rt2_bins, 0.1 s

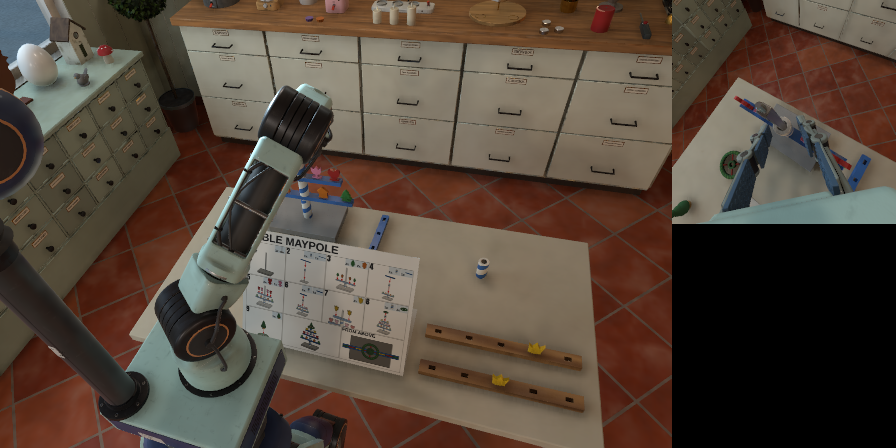R 638 53 247, 36 37 -86, 71 -71 0, 46. Base. Camera -293 -397 1065, 64 25 -72, 29 -95 -8

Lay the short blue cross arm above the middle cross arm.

0 125 126 135 128 128 128 169 128 128 128
